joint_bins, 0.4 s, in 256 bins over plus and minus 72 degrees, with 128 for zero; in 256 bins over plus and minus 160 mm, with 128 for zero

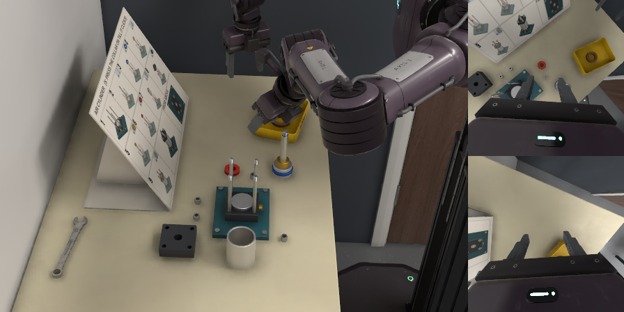R joints 99 52 -128 102 -58 -1 -158, 448 -284 935, 0 0 -100, -91 -43 0, 70. L joints 90 50 -106 132 -51 -27 -63, 401 61 1034, 35 -35 -87, -70 -71 0, 49. Torso joints 850. Base. Camera 424 1305 1995, 2 -76 -65, -100 -4 2

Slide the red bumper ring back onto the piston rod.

128 128 128 128 128 127 128 163 112 107 120 104 143 106 138 113 129 128 128 128
